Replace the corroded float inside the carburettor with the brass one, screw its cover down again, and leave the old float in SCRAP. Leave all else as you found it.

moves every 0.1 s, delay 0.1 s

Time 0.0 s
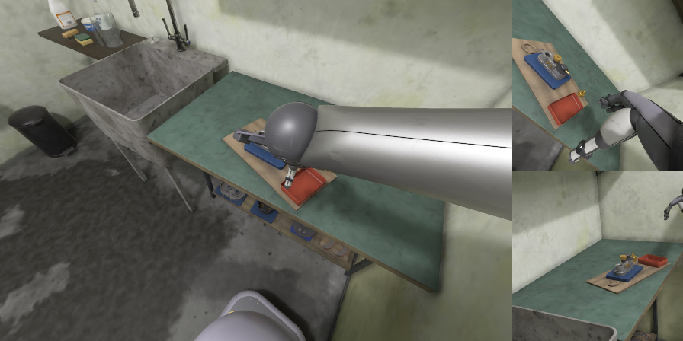C553 R523587315500600500561500579081t513490603i518589604m503590605r489590602e558516244 E537553

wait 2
Re499496502
R500501500e499491504
Re498486507
R499501500e497483509
Re497481510
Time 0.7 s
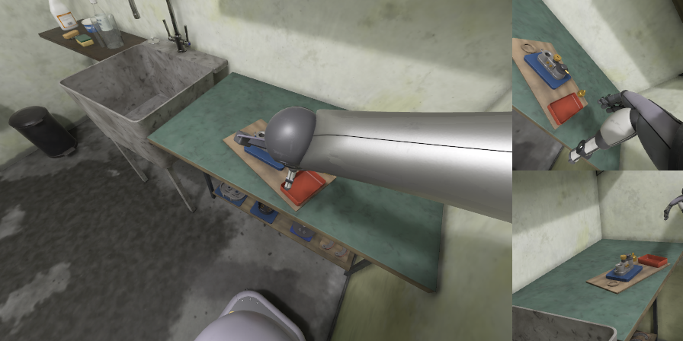C553 R524590315500600500561500579081t513490603i518589604m503590605r489590602e557516246 E537553

R499500500e496481510
Re496482510
Re497484508
R500499500
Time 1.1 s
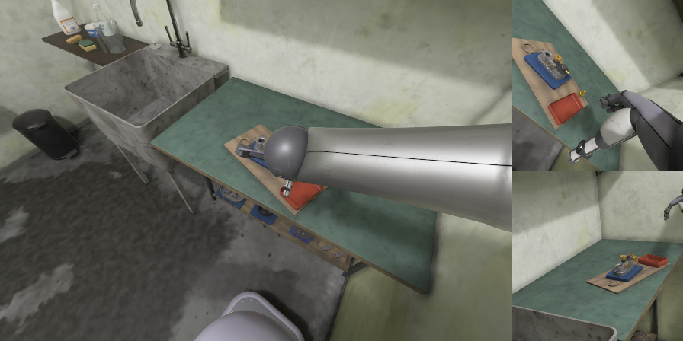C553 R523597315500600500561500579081t513490603i518589604m503590605r489590602e556518249 E537553

hold
hold
hold
hold
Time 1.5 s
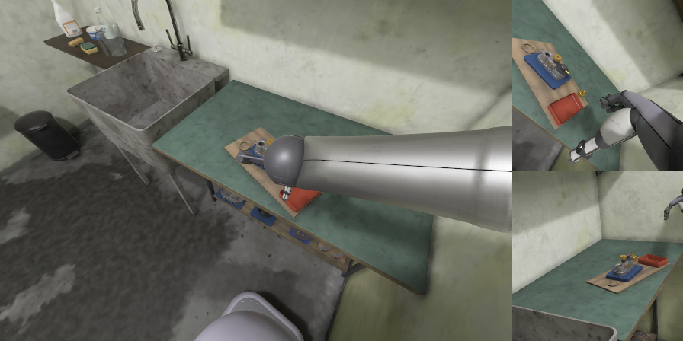C553 R524600315500600500561500579081t513490603i518589604m503590605r489590602e556519249 E537553

R499499500 B500502500
B502508502
B504516504
B505525505
B507533507
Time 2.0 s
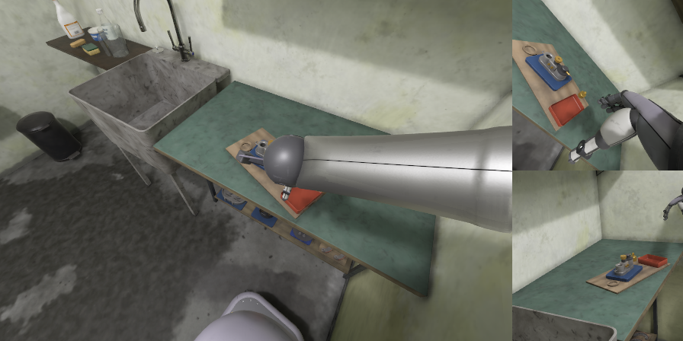C553 R523600316500600500561500579081t513490603i518589604m503590605r489590602e554519251 E537553

B508541509
B510548510
B511554511
B512559513
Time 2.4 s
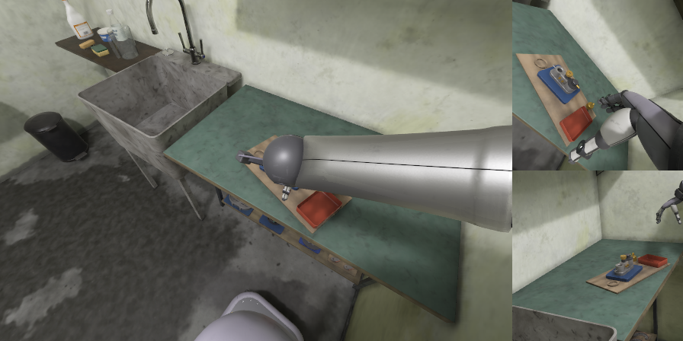C553 R523600316500600500561500579081t513490603i518589604m503590605r489590602e553519252 E537553

B513564514
B513568515
B514571515
B514573516
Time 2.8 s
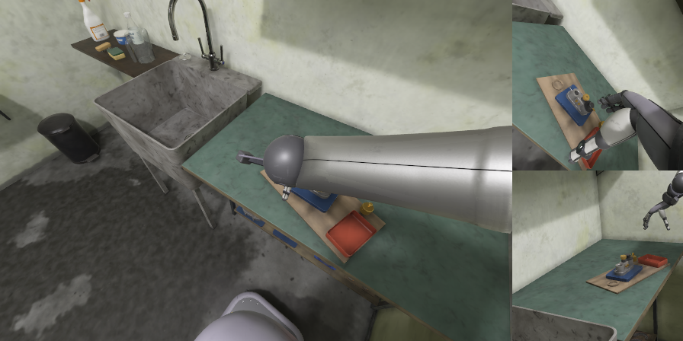C553 R523600315500600500561500579081t513490603i518589604m503590605r489590602e553519252 E537553

B515574516
B515574516
B515573515
B514571515
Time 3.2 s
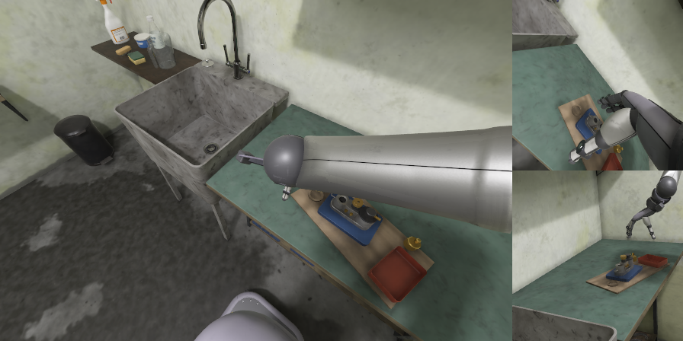C553 R523600315500600500561500579081t513490603i518589604m503590605r489590602e553519252 E537553

B513568514
B513564514
B512559513
B511553512
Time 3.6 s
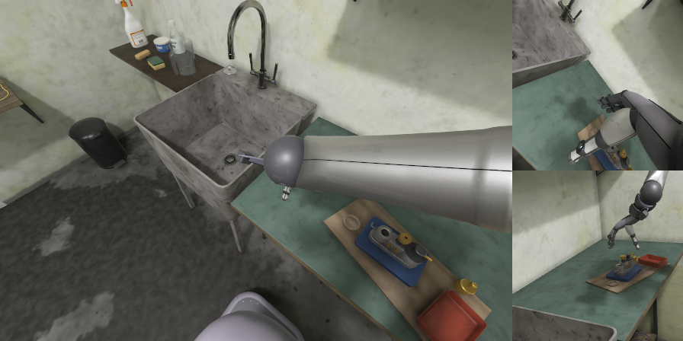C553 R524600315500600500561500579081t513490603i518589604m503590605r489590602e554519252 E537553

B509547510
B508540508
B507532507
B505524505
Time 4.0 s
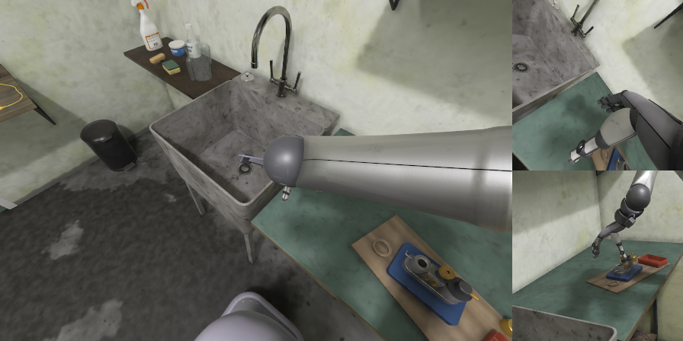C553 R524600315500600500561500579081t513490603i518589604m503590605r489590602e555519250 E537553

B503516503
B502508501
hold
hold
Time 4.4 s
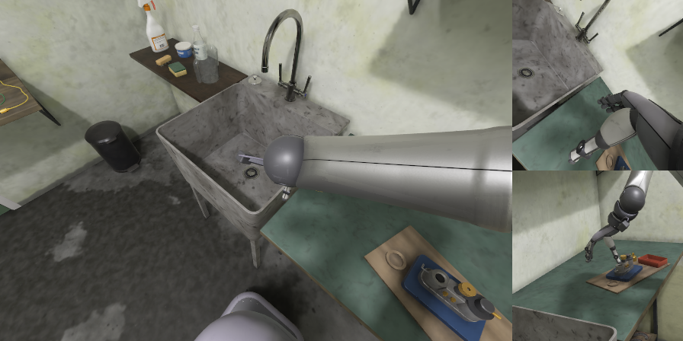C553 R524600315500600500561500579081t513490603i518589604m503590605r489590602e557519249 E537553

hold
hold
hold
E495500
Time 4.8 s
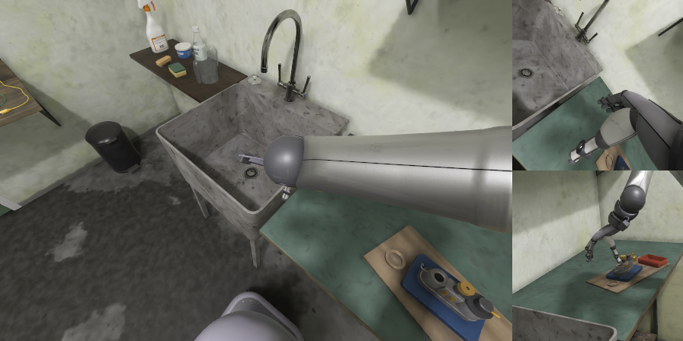C553 R523600315500600500561500579081t513490603i518589604m503590605r489590602e556519249 E537553

E477498
E448496
E413493
E382491
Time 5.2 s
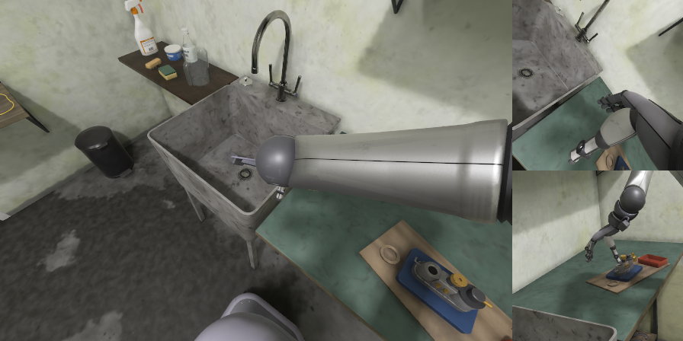C553 R514600317500600500552500586081t513490603i518589604m503590605r489590602e554519255 E531553

E359489
E347488
E349488
E363489
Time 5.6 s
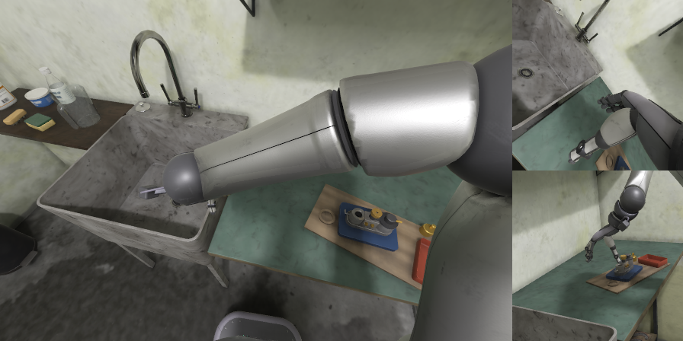C550 R465601311500600500497500600081t513490603i518589604m503590605r489590602e532520280 E498550

E388491
E423494
hold
hold
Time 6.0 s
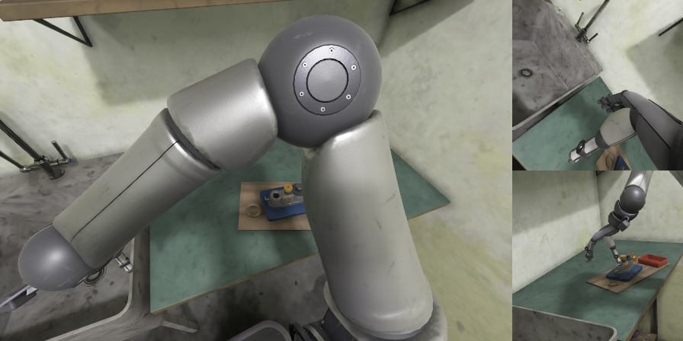C548 R434601287500600500454500589081t513490603i518589604m503590605r489590602e507521288 E472548

hold
hold
hold
hold
hold
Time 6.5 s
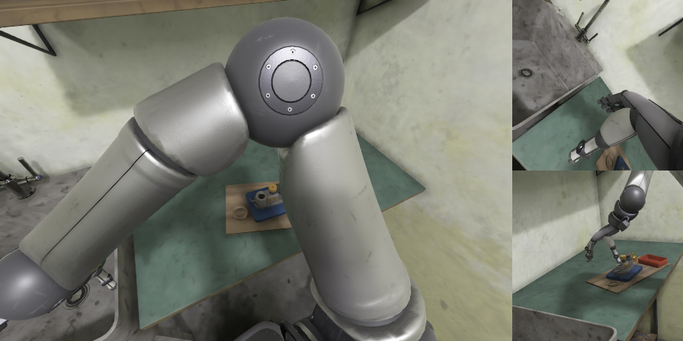C548 R431601284500600500450500587081t513490603i518589604m503590605r489590602e505521289 E470548

hold
R497498500500500502500
R493495502499499505500
R488491503499499509500
R483487505498498514500
R478482506497497519500
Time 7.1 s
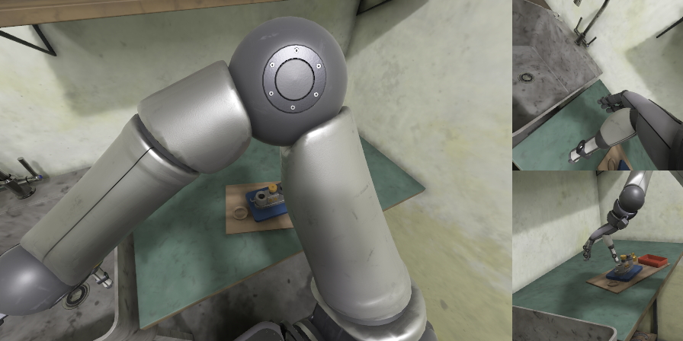C548 R428600285493600499450497586081t513490603i518589604m503590605r489590602e506521289 E470548

R473476507496496523500
R470469507494495526500
R469463506493493529500
R469457505492491532500
